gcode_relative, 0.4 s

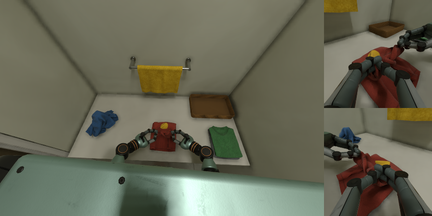R 376 -45 94, 57 73 -38, 79 -62 0, 0, tips 0 1 143, 12 0 145, -12 8 146. L 372 72 91, 65 -66 -38, -71 -70 0, 0, tips 0 3 145, 12 0 146, -12 -10 147. Base. Head 5 57. Camera 120 6 790, 54 5 -84, 9 -100 0

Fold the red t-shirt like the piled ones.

T1 G91 G1 X-16.3 Y-0.4 Z-16.7 A1.5 B-1.4 C-2.2 S0.0
T2 G91 G1 X-17.4 Y-0.2 Z-16.7 A-1.4 B-1.5 C2.0 S0.0
